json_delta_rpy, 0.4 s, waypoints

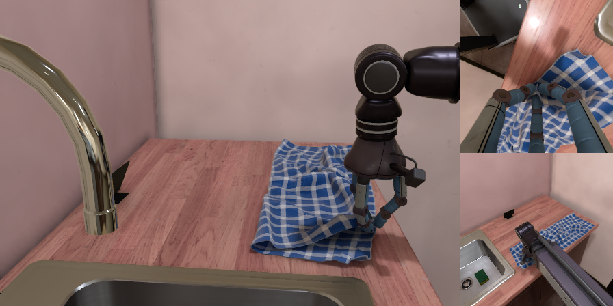R 283 -379 43, -11 -2 -99, 61 -79 -5, 6, tips 0 -10 147, 11 7 147, -8 6 146. Camera 896 -37 369, -63 -71 -30, -75 66 -1

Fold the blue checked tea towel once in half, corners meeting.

{"arm": {"position": {"x": 27.2, "y": -0.6, "z": 18.5}, "rotation": {"roll": -15.0, "pitch": 9.8, "yaw": -11.8}, "grip": 0.00, "thumb": {"thumb_x": 0.0, "thumb_y": 9.1, "thumb_z": -4.5}, "index": {"index_x": -10.8, "index_y": -6.6, "index_z": -6.2}, "middle": {"middle_x": 9.8, "middle_y": -6.8, "middle_z": -5.7}}}
